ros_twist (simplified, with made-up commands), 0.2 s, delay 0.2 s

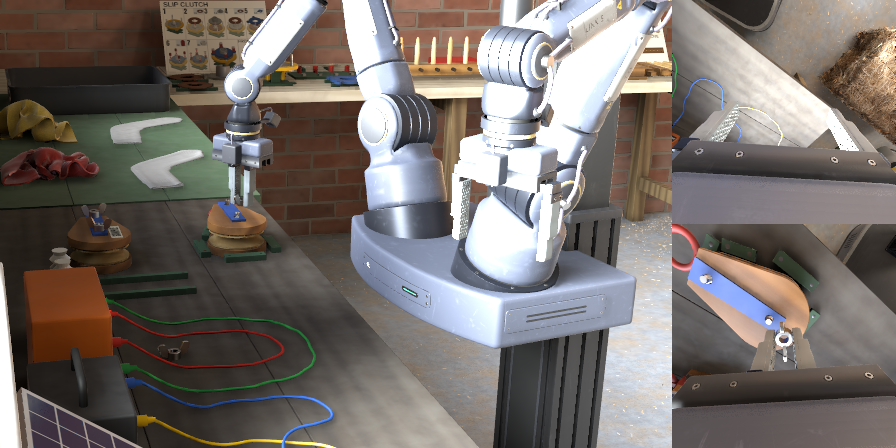R 246 -465 110, 1 0 -100, -52 85 -1, 20. L 259 400 287, 0 0 -100, -39 92 0, 110. Base. Camera 1042 1470 695, -44 -85 -29, -89 45 3

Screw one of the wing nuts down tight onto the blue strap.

right_twist: {linear: {x: 0.000, y: -0.013, z: -0.001}, angular: {x: 0.00, y: 0.00, z: 0.00}}
right_gripper: {position: 0.000}
left_twist: {linear: {x: 0.000, y: 0.000, z: 0.000}, angular: {x: 0.00, y: 0.00, z: 0.00}}
left_gripper: {position: 0.110}
cmd_vel: {linear: {x: 0.000, y: 0.000}, angular: {z: 0.00}}
